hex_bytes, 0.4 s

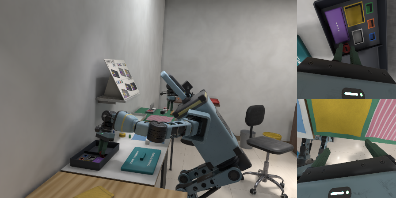R 219 428 2084, 0 100 -1, -15 1 99, 110. L -244 538 1281, -17 97 -18, -76 0 65, 22. Base. Camera 1352, 1 16 99, 100 -6 0

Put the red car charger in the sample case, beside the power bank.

8008008008008008000007AD7FD83A7F79977FFFFC800800800
